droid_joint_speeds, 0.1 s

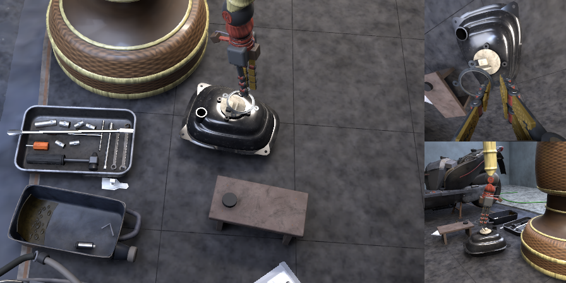R joints -54 68 44 69 8 -17 -22, 332 399 226, 18 18 -97, -92 38 -10, 21. Torso joints 21. Camera 1262 286 1579, -48 1 -88, -6 100 5

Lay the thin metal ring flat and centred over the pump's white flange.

[-0.05, 0.02, 0.04, 0.01, 0.01, -0.07, 0.05, 0.89, 0.000]
